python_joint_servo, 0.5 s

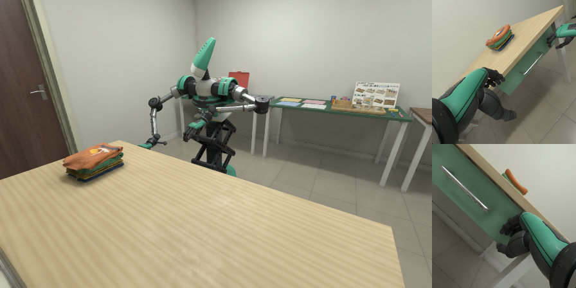R joints 69 43 -103 81 127 40 -51, 645 -169 660, 65 9 -76, 72 26 65, 25, tips 14 28 124, 21 65 126, 4 71 127, -13 71 123, -27 68 109. L joints 58 74 -59 130 40 -46 45, 510 182 836, 22 -9 -97, -90 36 -24, 80, tips 15 1 124, 21 -94 126, 4 -94 125, -13 -94 122, -27 -94 107. Torso joints 175. Base. Camera 1412 940 1286, -78 -50 -38, -54 84 -1
right.servo_j([1.198, 0.757, -1.796, 1.417, 2.218, 0.705, -0.881])
right.gripper.move(0.025)
right.move_thumb(0.014, 0.028, 0.124)
right.move_index(0.021, 0.065, 0.126)
right.move_middle(0.004, 0.071, 0.127)
right.move_ring(-0.013, 0.071, 0.123)
right.move_little(-0.027, 0.068, 0.109)
left.servo_j([1.010, 1.291, -1.036, 2.260, 0.696, -0.804, 0.792])
left.gripper.move(0.080)
left.move_thumb(0.015, 0.001, 0.124)
left.move_index(0.021, -0.094, 0.126)
left.move_middle(0.004, -0.094, 0.125)
left.move_ring(-0.013, -0.094, 0.122)
left.move_little(-0.027, -0.094, 0.107)
torso.move(0.175)
base.move(0.000, 0.000, 0.000)

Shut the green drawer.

right.servo_j([1.168, 0.841, -1.803, 1.566, 2.225, 0.769, -0.939])
right.gripper.move(0.024)
right.move_thumb(0.015, 0.026, 0.124)
right.move_index(0.021, 0.067, 0.126)
right.move_middle(0.004, 0.066, 0.126)
right.move_ring(-0.012, 0.067, 0.122)
right.move_little(-0.027, 0.069, 0.109)
left.gripper.move(0.086)
left.move_thumb(0.015, 0.004, 0.124)
left.move_index(0.021, -0.097, 0.126)
left.move_middle(0.004, -0.098, 0.125)
left.move_ring(-0.012, -0.098, 0.122)
left.move_little(-0.028, -0.098, 0.105)
